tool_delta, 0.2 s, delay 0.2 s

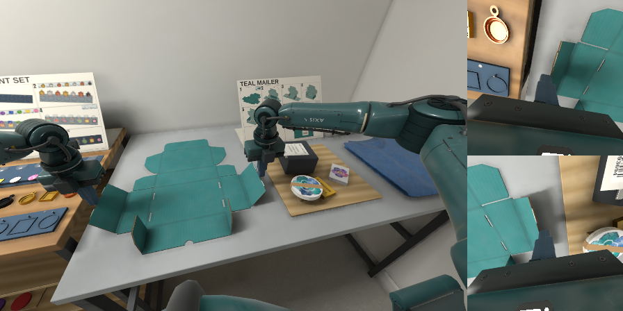R 91 389 418, 1 100 1, 98 -1 22, 0. L -393 389 307, -1 100 1, 97 1 23, 0. Base. Camera 460, 0 61 80, 100 0 0

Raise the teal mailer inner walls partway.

R500456490502500499500 L500544491498500501500 B500500500
